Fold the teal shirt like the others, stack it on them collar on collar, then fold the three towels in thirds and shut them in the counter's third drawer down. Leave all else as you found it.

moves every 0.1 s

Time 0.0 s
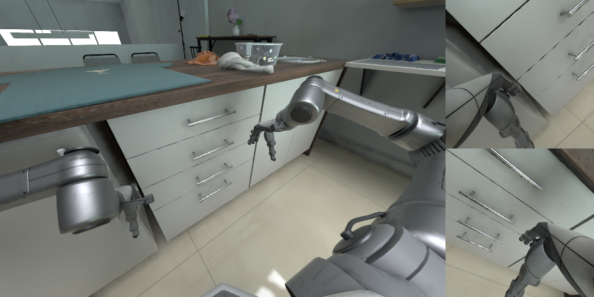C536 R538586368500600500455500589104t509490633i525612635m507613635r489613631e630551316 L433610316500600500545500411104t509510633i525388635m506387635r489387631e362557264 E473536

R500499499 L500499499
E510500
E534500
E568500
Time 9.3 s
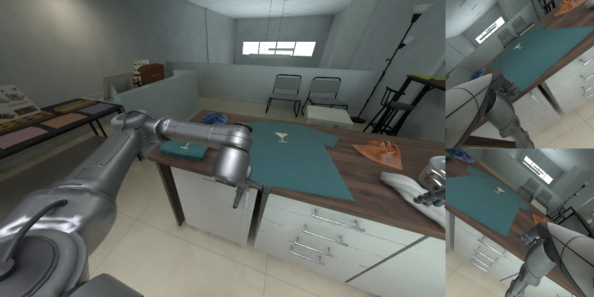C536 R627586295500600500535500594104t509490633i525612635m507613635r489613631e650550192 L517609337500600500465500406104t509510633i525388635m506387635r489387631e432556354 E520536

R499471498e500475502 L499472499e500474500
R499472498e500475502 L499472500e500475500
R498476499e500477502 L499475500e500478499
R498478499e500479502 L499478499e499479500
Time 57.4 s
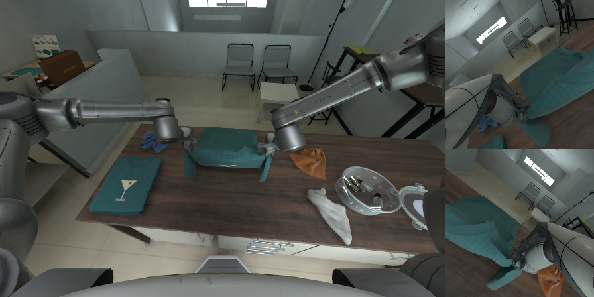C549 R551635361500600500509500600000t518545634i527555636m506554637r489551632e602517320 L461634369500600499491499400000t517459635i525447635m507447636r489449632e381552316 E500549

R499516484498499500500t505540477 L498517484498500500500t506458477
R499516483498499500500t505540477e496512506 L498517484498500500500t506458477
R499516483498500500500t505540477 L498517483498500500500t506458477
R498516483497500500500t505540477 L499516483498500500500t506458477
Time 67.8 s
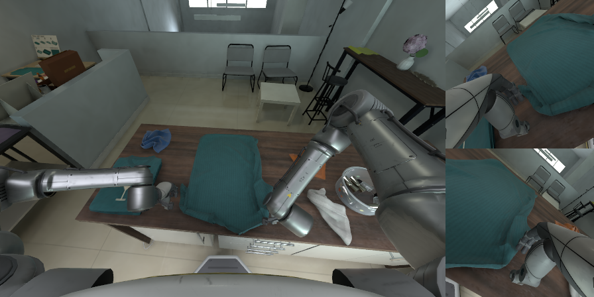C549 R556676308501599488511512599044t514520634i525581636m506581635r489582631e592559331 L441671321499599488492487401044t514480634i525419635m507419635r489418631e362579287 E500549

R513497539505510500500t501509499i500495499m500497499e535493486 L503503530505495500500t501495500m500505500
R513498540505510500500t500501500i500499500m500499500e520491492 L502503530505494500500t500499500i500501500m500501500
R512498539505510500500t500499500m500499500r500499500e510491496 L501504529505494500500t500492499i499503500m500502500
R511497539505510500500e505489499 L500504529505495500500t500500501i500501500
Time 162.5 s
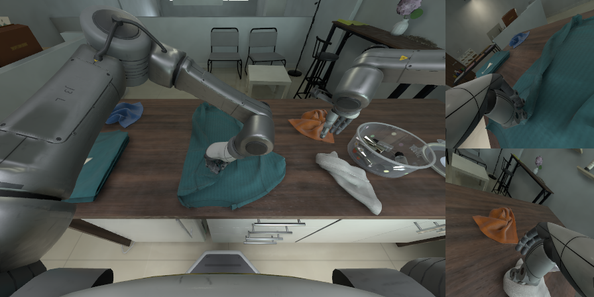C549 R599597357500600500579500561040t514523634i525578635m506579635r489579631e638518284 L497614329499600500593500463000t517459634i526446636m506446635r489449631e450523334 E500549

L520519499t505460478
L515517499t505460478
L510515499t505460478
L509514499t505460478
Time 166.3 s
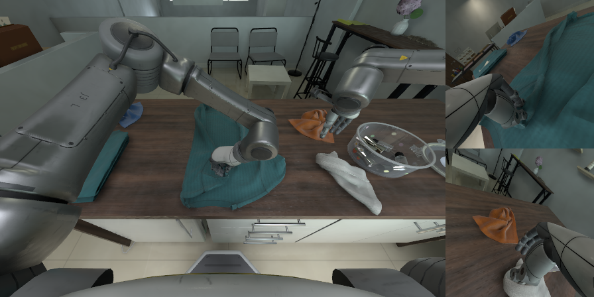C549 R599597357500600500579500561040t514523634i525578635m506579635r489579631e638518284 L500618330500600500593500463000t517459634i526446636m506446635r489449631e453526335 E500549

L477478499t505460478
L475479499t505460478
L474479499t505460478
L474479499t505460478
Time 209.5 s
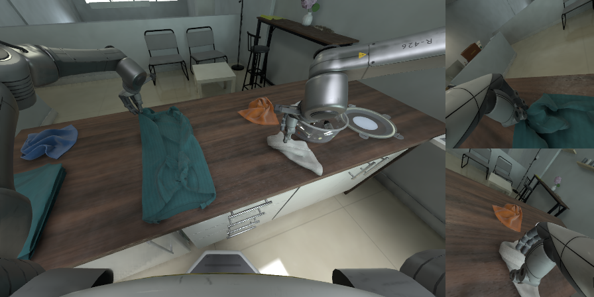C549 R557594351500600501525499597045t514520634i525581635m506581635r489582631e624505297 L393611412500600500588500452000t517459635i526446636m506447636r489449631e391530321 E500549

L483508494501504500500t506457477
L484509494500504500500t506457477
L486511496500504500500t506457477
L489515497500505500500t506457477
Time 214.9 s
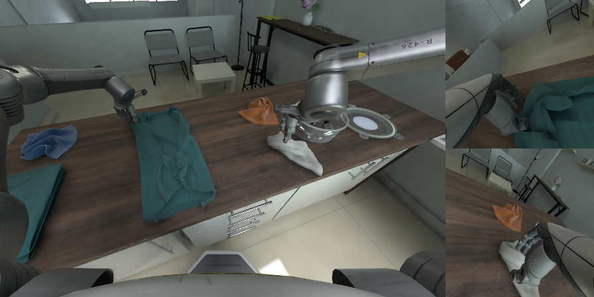C549 R557594351500600501525499597045t514520634i525581635m506581635r489582631e624505297 L382624410500600500580500439032t515473634i525425635m507425635r489425631e383537316 E500549

L500474498501503500500t498510500i500490500m500490500r500490500
L502474499500504500500
L511479505501509501500
L521484511502514502500
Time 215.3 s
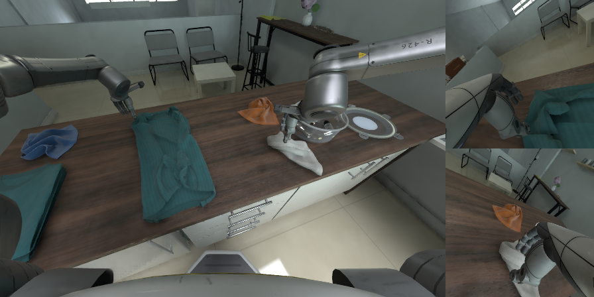C549 R557594352500600501525499597045t514520634i525581635m506581635r489582631e624505297 L384614412499600502572502431051t513483634i525416635m507415635r489415631e381532314 E500549

L527488513502517503500
L527488513502517503500
L524494512503514502500
L521501510503511501500
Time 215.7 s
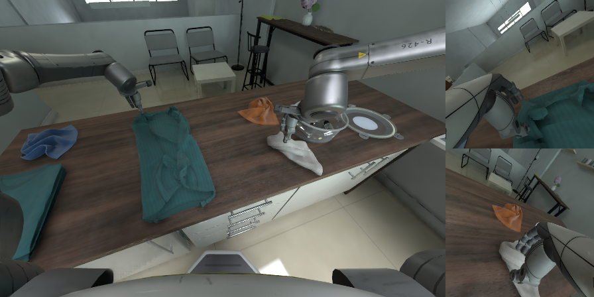C549 R557594352500600501525499597045t514520634i525581635m506581635r489582631e624505297 L395611418496600505555507417051t513483634i525415635m507415635r489415631e383531316 E500549

L520505509503510501500
L519505509503510501500
L513502505503506501500
hold
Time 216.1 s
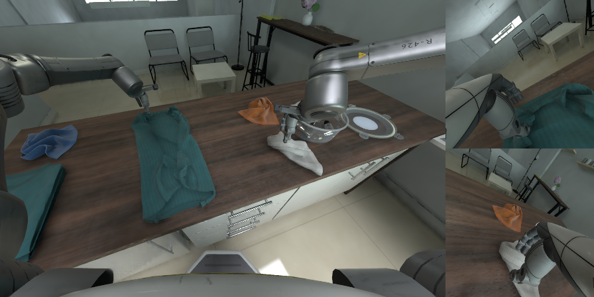C549 R557594351500600501525499597045t514520634i525581635m506581635r489582631e624505297 L401613421495599509546510412051t513483634i525415635m507415635r489415631e385533317 E500549

hold
hold
L500508499
L500517499
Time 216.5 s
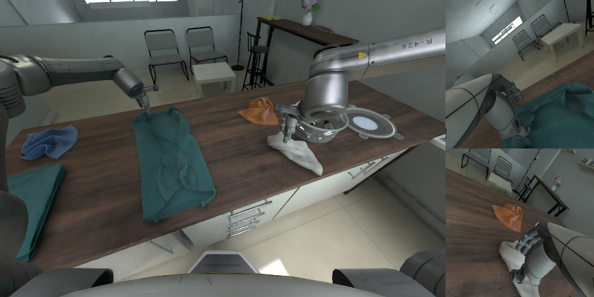C549 R557594352500600501525499597045t514520634i525581635m506581635r489582631e624505297 L401615421495599510546511412051t513483634i525415635m507415635r489415631e385533318 E500549

L500521499499500500500
L500519499
L501519499
L501518498
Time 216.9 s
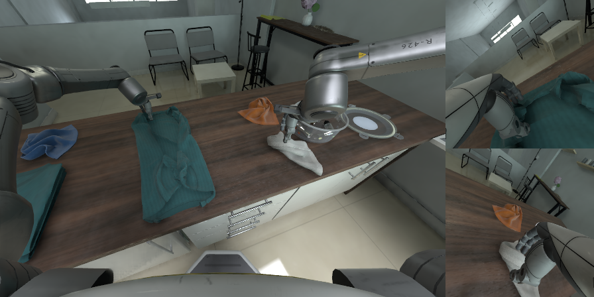C549 R557594351500600501525499597045t514520634i525581635m506581635r489582631e624505297 L401624421495600508546510412051t513483634i525415635m507415635r489415631e387538320 E500549

L500511498
hold
hold
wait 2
Lt501496500i500502500m500502500r500502500
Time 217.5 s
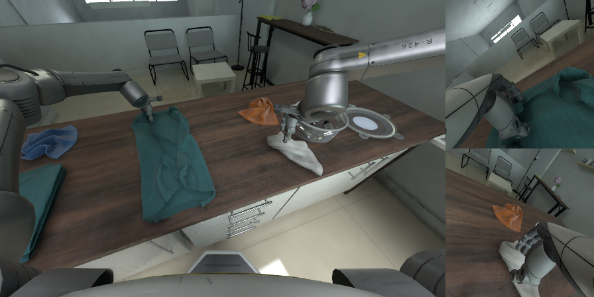C549 R557594352500600501525499597045t514520634i525581635m506581635r489582631e624505297 L401626421495600509546510412051t513483634i525416635m507415635r489415631e387540320 E500549

Lt501493500i500505500m500505500r500505500
Lm500505500r500505500
Lt501495500i500505500m500505500r500505500
Lt501496500i500505500m500505500r500505500
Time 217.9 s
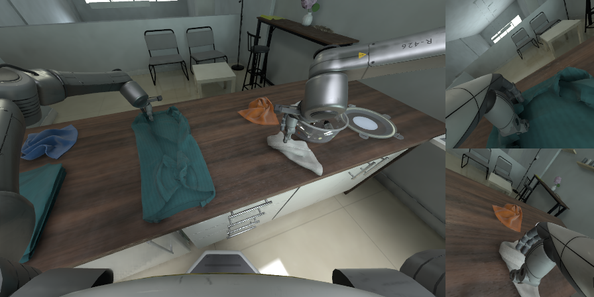C549 R557594352500600501525499597045t514520634i525581635m506581635r489582631e624505297 L401626421495600509546510412038t514476634i525421635m507421635r489421631e387540320 E500549

Lt501496500i500505500m500505500r500505500
Lt501496500i500505500m500505500r500505500
Lt501495500i500505500m500505500r500505500
L501499499t501495500i500505500m500505500r500505500
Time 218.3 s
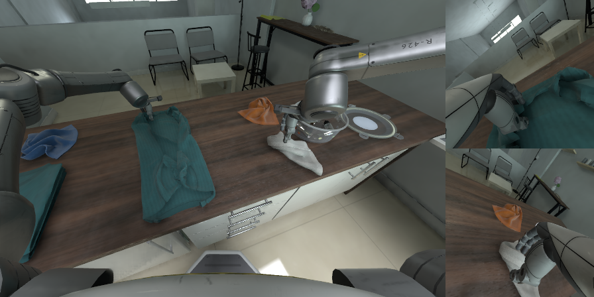C549 R557594351500600501525499597045t514520634i525581635m506581635r489582631e624505297 L401626421495600509546510412028t515472634i525427635m507427635r489426631e387540320 E500549

Lt501495500i500505500m500505500r500505500
Lt501496500i500505500m500505500r500505500
Lt501495500i500505500m500505500r500505500
Lt501495500i500505500m500505500r500505500
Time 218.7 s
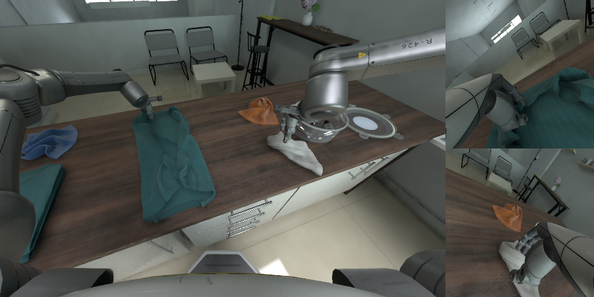C549 R557594351500600501525499597045t514520634i525581635m506581635r489582631e624505297 L401626421495600509546510412015t516465634i525434636m507434636r489434632e387540320 E500549

Lt501495500i500505500m500506500r500506500
Lt501495500i500506500m500506500r500506500
Lt501495500i500506500m500506500r500506500
Lt501495500i500506500m500506500r500506500
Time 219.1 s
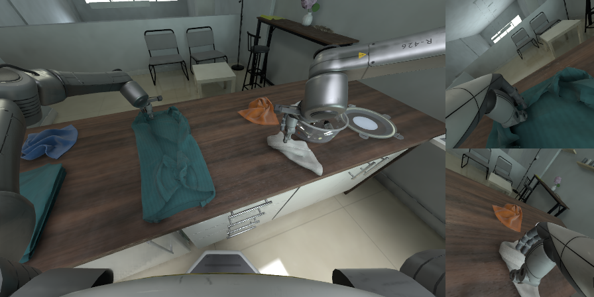C549 R557594351500600501525499597045t514520634i525581635m506581635r489582631e624505297 L401626421495600509546510412003t517460635i525440636m507441636r489440632e387540320 E500549

Lt501495500i500506500m500506500r500506500
Lt501495500i500506499m500506499r500506500
Lt501494499i499506498m500506499r500505499
Lt501495499i499503499m500503499
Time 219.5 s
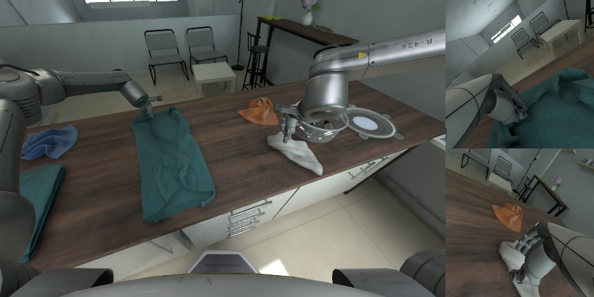C549 R557594351500600501525499597045t514520634i525581635m506581635r489582631e624505297 L401626421495600509546510412000t517458636i526445636m507445637r489448631e387540320 E500549

Lt502479492i497511496m499508496
Lt505465483i495519491m499512493r500501500
Lt506456475i493525487m498515491
Lt506457476
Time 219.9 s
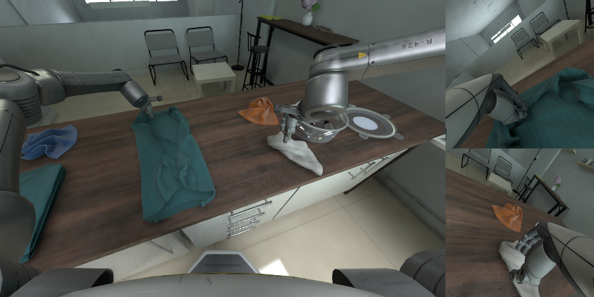C549 R557594351500600501525499597045t514520634i525581635m506581635r489582631e624505297 L401626421495600509546510412000t517456635i525446635m509445636r489449631e387540320 E500549

Lt506458476
Lt506458476
Lt506458476
Lt506458476
Lt506458476
Lt506458476
Lt506458476
Lt506458476
L500494500501500500500t506458476
L500486503503500501500t506458476
L501481505504500502500t506458476
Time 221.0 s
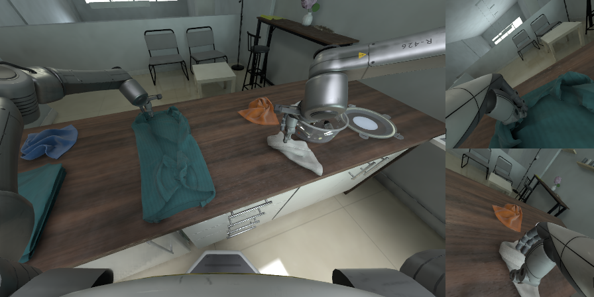C549 R557594351500600501525499597045t514520634i525581635m506581635r489582631e624505297 L401623423494599511546513412000t517456635i525446635m509445636r489449631e387539320 E500549

L501480506504500502500t506458476
L501480506504500502500t506458476
L500480505504500502500t506458476e505491502
L499484509507499503500t506458476
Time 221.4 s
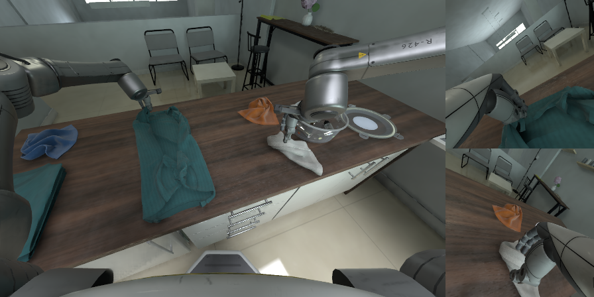C549 R557594351500600501525499597045t514520634i525581635m506581635r489582631e624505297 L401616425492598516545518413000t517456635i525446635m509445636r489449631e388534320 E500549

L498491515510499505500t506458476
L497496519511500507500t506458476
L497497520512500507500t506458476
L498497515510500505500t506458476
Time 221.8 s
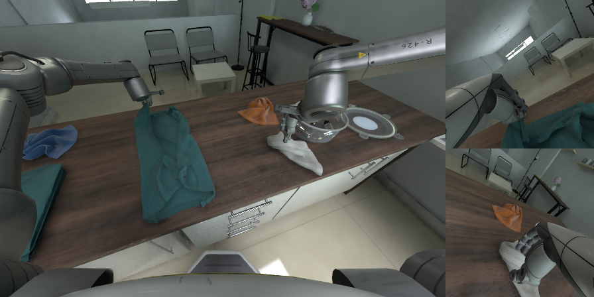C549 R557594351500600501525499597045t514520634i525581635m506581635r489582631e624505297 L399613435483593532543536417000t517456635i525446635m509445636r489449631e392535323 E500549

Lt506458476
Lt506458476
Lt506458476
Lt506458476
Lt506458476
Lt506458476
Lt506458476
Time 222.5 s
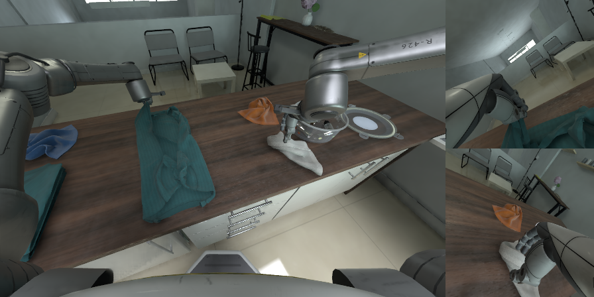C549 R557594351500600501525499597045t514520634i525581635m506581635r489582631e624505297 L399613436482592535543539418000t517456635i525447635m509445636r489449631e393536323 E500549

Lt506458476
Lt506458476
Lt506458476
Lt506458476
Lt506458476
Lt506458476
Lt506458476
Lt506458476
Lt506458476
L500500500t506458476
L500505503t506458476
L501511507501500501500t506458476
L502514510t506458476
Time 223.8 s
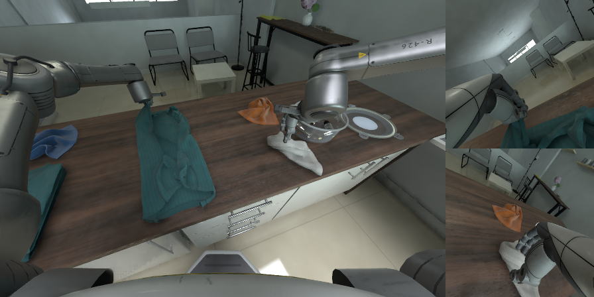C549 R557594352500600501525499597045t514520634i525581635m506581635r489582631e624505297 L399615438482592535543539419000t517456635i525447635m509445636r489449631e395538325 E500549

L501515510502500501500t506458476
L501515507502500501500t506458476
L501516504502500501500t506458476
L502515503503500501500t506458476
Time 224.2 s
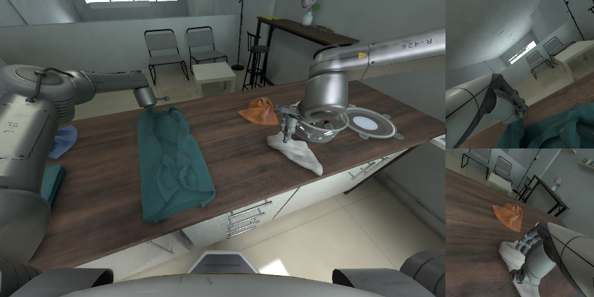C549 R557594351500600501525499597045t514520634i525581635m506581635r489582631e624505297 L400622442481591537542541419000t517456635i525447635m509445636r489449631e400544328 E500549

L501514502t506458476
L501509501t506458476
L500502499501500501500t506458476
Lt506458476
